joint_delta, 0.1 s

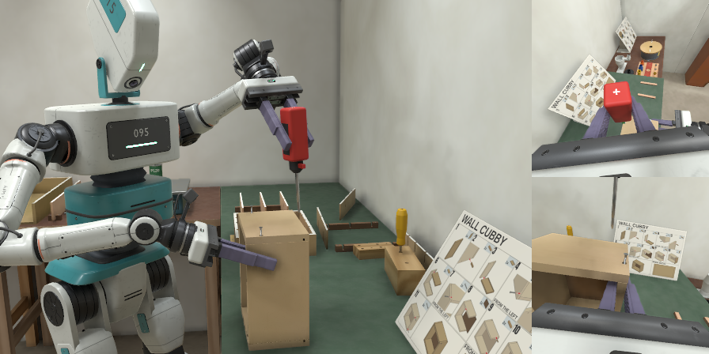R joints 45 43 -53 101 -120 28 0, 618 -67 193, 66 67 -34, 71 -70 0, 15. L joints 120 18 -96 79 -95 63 43, 645 -1 436, 68 -27 -68, -40 -91 -4, 42. Torso joints 387. Base. Camera 1258 -880 577, -61 77 -20, 79 62 -2

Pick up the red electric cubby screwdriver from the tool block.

R499500501500499499501485 L474472541465553483396490 B500500500
